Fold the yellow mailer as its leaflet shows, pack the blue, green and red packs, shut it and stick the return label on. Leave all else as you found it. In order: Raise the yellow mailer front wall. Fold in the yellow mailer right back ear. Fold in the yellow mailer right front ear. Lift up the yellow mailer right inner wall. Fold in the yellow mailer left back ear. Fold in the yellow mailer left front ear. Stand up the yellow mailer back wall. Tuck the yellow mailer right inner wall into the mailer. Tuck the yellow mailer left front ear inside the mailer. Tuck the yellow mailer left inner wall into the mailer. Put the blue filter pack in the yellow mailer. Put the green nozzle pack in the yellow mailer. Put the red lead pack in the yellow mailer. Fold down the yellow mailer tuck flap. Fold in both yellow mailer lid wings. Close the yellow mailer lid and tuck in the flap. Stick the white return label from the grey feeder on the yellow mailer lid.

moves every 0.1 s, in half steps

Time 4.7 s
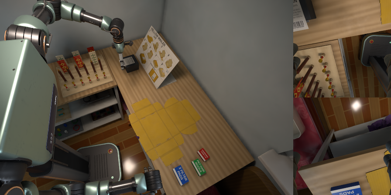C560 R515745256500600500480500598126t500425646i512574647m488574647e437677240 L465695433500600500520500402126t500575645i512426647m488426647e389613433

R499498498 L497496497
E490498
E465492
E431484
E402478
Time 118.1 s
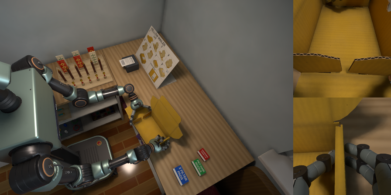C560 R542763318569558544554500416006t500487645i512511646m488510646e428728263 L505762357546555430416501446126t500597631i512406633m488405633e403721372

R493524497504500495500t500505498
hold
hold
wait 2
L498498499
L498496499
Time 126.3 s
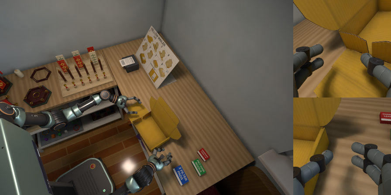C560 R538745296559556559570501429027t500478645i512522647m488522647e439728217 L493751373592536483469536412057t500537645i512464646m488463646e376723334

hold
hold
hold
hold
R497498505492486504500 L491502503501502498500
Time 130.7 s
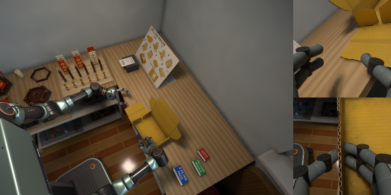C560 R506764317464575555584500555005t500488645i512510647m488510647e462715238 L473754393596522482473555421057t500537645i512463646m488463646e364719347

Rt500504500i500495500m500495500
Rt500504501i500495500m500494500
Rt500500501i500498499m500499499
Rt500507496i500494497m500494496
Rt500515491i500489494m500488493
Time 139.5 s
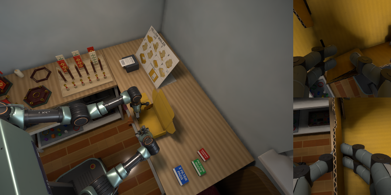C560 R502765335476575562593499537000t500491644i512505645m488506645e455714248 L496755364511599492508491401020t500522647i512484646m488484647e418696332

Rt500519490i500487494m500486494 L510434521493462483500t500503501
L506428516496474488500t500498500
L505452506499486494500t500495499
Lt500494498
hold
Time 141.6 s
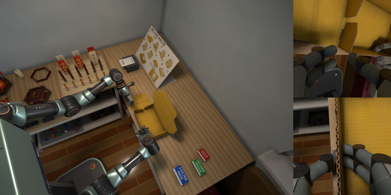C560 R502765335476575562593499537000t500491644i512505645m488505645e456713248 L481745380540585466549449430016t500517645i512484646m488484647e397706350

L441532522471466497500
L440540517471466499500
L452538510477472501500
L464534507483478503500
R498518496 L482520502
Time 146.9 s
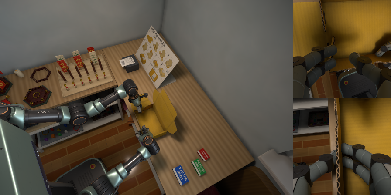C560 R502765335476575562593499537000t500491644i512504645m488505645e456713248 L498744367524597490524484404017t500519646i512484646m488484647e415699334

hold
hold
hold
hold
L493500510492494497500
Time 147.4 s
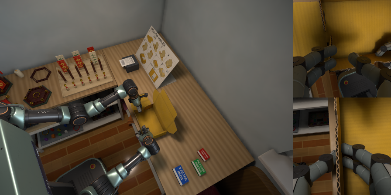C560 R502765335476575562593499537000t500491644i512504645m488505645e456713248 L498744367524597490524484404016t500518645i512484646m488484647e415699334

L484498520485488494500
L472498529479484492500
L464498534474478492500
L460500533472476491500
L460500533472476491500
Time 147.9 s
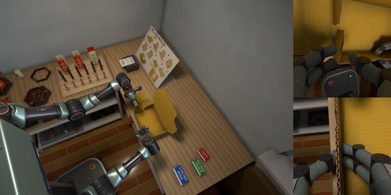C560 R502765335476575562593499537000t500491644i512504645m488505645e456713248 L490743374533591476538464415016t500518645i512484646m488484647e407703343

L458504529473478493500
L460506526475480495500
L458512522476478496500
L456514521478476497500
L457520516478478500500
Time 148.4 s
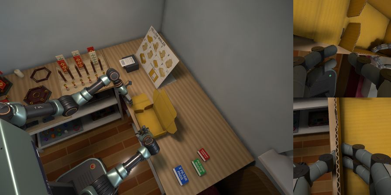C560 R502765335476575562593499537000t500491644i512504645m488505645e456713248 L479746381544582464552444435016t500518645i512484646m488484647e393707351

L460524516480478501500
L459530513482476502500
L462532510483478503500
L465532508485480504500
L475526505488484504500
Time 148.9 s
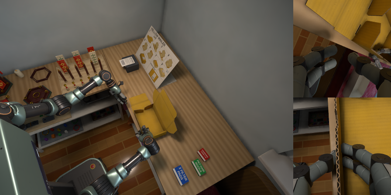C560 R502765335476575562593499537000t500491644i512504645m488505645e456713248 L468753384550577461564436457016t500518645i512484646m488484647e381712353

L487514501
L499510497
L522528486
L545546478
L557534491507500500500
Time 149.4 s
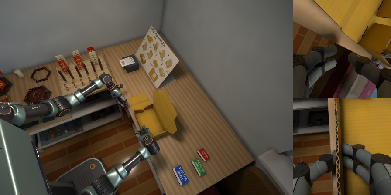C560 R502765335476575562593499537000t500491644i512504645m488505645e456713248 L471761382551576460566436461016t500518645i512484646m488484647e384712351

L562512512514502500500
L565500516526504501500
L569496509536506501500
L569498492542508500500
L563500476542510502500
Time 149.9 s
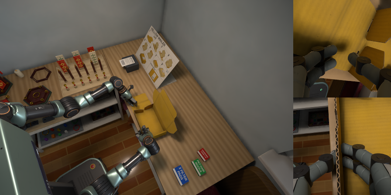C560 R502765335476575562593499537000t500491644i512504645m488505645e456713248 L487762385550583475564446446016t500518645i512484646m488484647e398707347

L555496460541518507500
L542490454536530511500
L527490451530544516500
L514490451521552522500
L503490453517556524500
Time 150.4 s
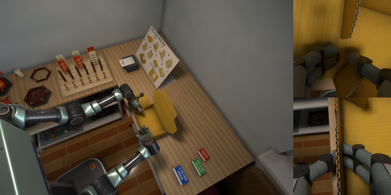C560 R502765335476575562593499537000t500491644i512504645m488505645e456713248 L498761372535593491543476413016t500517645i512484646m488484647e410704336

L495490458513558524500
L487494459510562524500
L480498466507558522500
L485500480504536515500
hold
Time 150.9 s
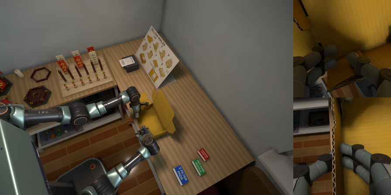C560 R502765335476575562593499537000t500490645i512503645m488505645e456713248 L495759363512599489500489401014t500516645i512484646m488484647e418697333

L495502497499502502500t500501501
Lt500502501
hold
Lt500503501
Lt500504501
hold
Lt500505502
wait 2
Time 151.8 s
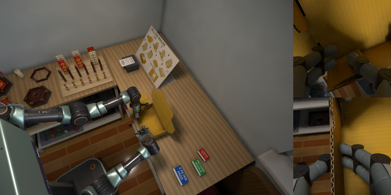C560 R502765335476575562593499537000t500490645i512503645m488505645e455713248 L495759363511599489499489401015t500516646i512484646m488484647e418696334

Lt500505501
hold
hold
Lt500505501
hold
Lt500505501
hold
Lt500505501
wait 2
Lt500505501
hold
L498498499498496499500
L505476511497478491500
L512450521496460485500t500505501
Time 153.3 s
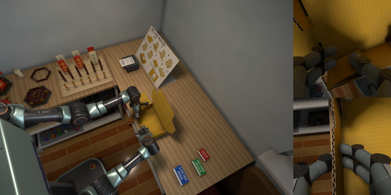C560 R502765335476575562593499537000t500490644i512504645m488505645e455713248 L495757364514598488505488401018t500519646i512484646m488484647e417698334

L511430522496462485500
L507430515497474491500t500498499
L503456507498486496500t500496499
L502486501
Lt500497500
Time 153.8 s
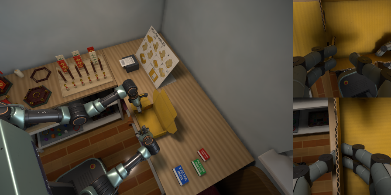C560 R502765335476575562593499537000t500490644i512504645m488505645e456713248 L497744367524597490524484404018t500519646i512484646m488484647e415699334

L502500501
Lt500499500
hold
hold
L500494510498510492500t500506500i500493500m500494500
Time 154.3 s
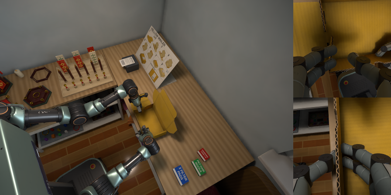C560 R502765335476575562593499537000t500490644i512504645m488505645e456713248 L498744367524597490524484404016t500517646i512484646m488484647e415699334

L500488522498518482500t500515500i500485500m500485500
L492486536498526472500t500520500i500480500m500480500
L484486547498532464500i500484500
L474488555501534460500
L467492555504534459500
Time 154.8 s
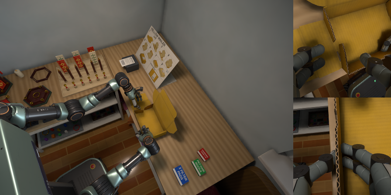C560 R502765335476575562593499537000t500490644i512504645m488505645e456713248 L495741377545587481495481402055t500537646i512465646m488465647e405704343

L461494553507530459500
L455494551508528457500
R496508495 L454498546511524456500
R498496496 L455502540513520453500
R499486497495500507500 L459506535516514453500
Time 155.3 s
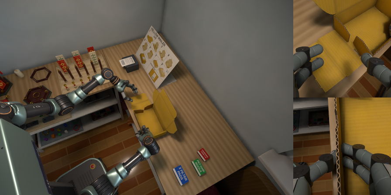C560 R502764335476575561593500537000t500491644i512505645m488506646e455713248 L484740391571565473466499406057t500538646i512463646m488463647e383711353

R503476499494500515500m500485492 L460510533518508454500
R506468499492500519500 L462522534520498453500
R507468500491500520500 L465538536521488456500
R509472501492500519500 L467564538521476463500
R509474501493500517500 L465582539521468473500
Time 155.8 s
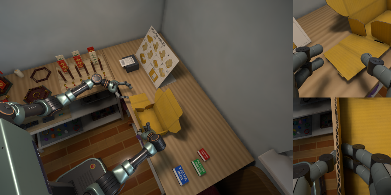C560 R503758336464574556592518536000t500491644i512505645m488505646e464706251 L475748402592536488477528407057t500538646i512463646m488463647e366716352

R507480500495500514500 L469580527517468485500
R504486498496500509500 L477562516512476494500
R502492497498500506500 L487536505506486499500
L496510499
R499496497500500500500
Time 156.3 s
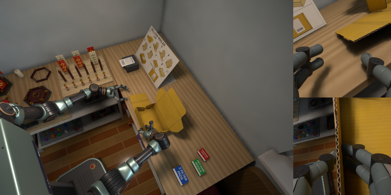C560 R504755336457573554590526536000t500491644i512505645m488505646e469701253 L470762407595530508496538407057t500538646i512463646m488463647e362720347

hold
hold
hold
L501494496
L501492496501500498500
hold
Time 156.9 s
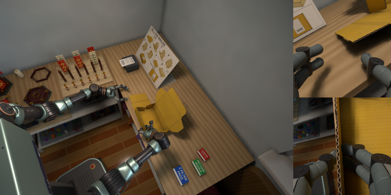C560 R505755336458573554590526536000t500491644i512505645m488505646e469701253 L470762407595530508496538407057t500538646i512463646m488463647e362720347

hold
L507490497
L517486500
L528488502
L533496501
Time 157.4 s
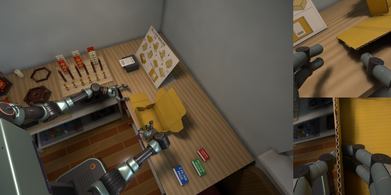C560 R504755336458573554590526536000t500491644i512505645m488505646e469701253 L474760407595530508496538407057t500538646i512463646m488463647e365719347

L534494500
R497500498501500498500 L530490499499502502500
R492514494505500489500 L517490500496504502500
R486526493509500480500 L507494500493504503500
R484530491509500477500 L502496501493504503500
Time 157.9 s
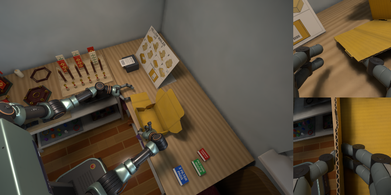C560 R504757336462574555591520536000t500491644i512505645m488505646e464706251 L480759408595531505494536407057t500538646i512463646m488463647e372717349

R489526492510500478500 L503492499493506503500
R492526494509500480500 L509484494489508505500
R493526495507500483500 L516474491487508505500
R495524497504500491500 L517470490487508505500
R496526495 L520466489487510505500
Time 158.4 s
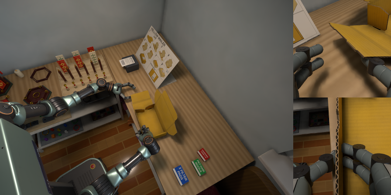C560 R502764335475575562593500537000t500491644i512505645m488505645e455713248 L483756407594534496487526404058t500538646i512463646m488463647e376714352

R497520493 L526464487487506505500
L537464482485502507500
L544466479483500507500
L548468477483500507500
Rm500486494 L546474476482492509500
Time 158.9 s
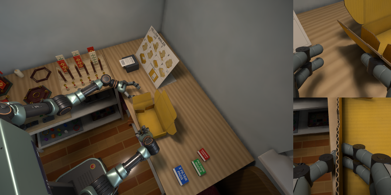C560 R502765336476574563593499537000t500491644i512505645m488505645e455713248 L492746402591539487482510402058t500538646i512463646m488463647e384710353

L547476472476482513500t500500499
L547482467471474517500
L546486462469470520500
L542492456467464523500
L539496454464460524500
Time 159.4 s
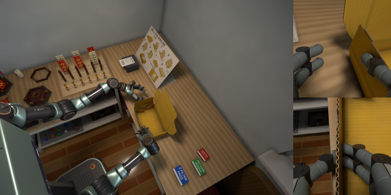C560 R502765336476574563593499537000t500491644i512505645m488505645e455713248 L504742393586551497506483402057t500538645i512463646m488463647e392712345

L534506455461458524500t500500501
L532514457460460523500t500502501i500498500m500498500
L529524462462476510500t500503501
L527532465463490497500t500502501i500501500m500500499
L522534472476498493500i500501500m500501500
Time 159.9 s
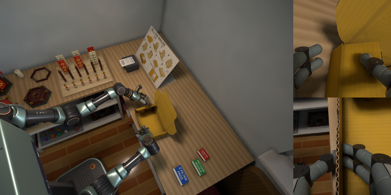C560 R502765335476574563593499537000t500491644i512505645m488505645e455713248 L512747382579561498534453419057t500537645i512462646m488462647e401710338

L520530475489500495500t500499500i500503500m500503500
L515522479502500501500t500496500
L510518482509500504500t500491498i500506499m500506499
L507518486519500508500t500484497i500511498m500511498
L506518487526500511500t500483496i500513498m500513498
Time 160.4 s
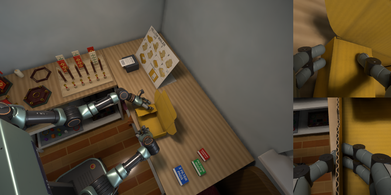C560 R502765335476574563593499537000t500491644i512505645m488505645e455713248 L515752377579561497534452419049t500533645i512467646m488467646e403710335

L503520492536500515500t500482495i500514497m500514497
L502522494539500517500t500494499i500504500m500508499
L502518494525500513500t500499501i500501501m500506500
L501514496508500506500t500503502i500497502m500502501
Lt500504502m500501501
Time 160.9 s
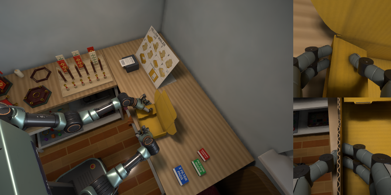C560 R502765335476574563593499537000t500491644i512505646m488505645e456713248 L516755376573567515537479410027t500519643i512477645m488474645e405711328

Lt500505502i500497501m500500501
Lt500504502
L499508497t500504501i500497500
L501510498504502505500t500503501i500498500m500501500
L507516497515504510500m500501500
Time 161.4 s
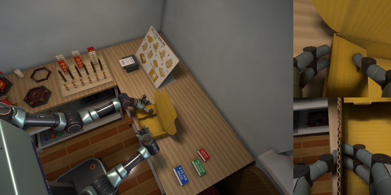C560 R502765335476574563593499537000t500491644i512505645m488505645e456713248 L516756376572568515537481409035t500525644i512473646m488472647e406711328

L511522498523506516500
L510526500528506519500t500496499i500504499m500504499
L508526503531504522500i500504500
L503528502533500526500t500496500
L502524501529500525500i500504499m500504499
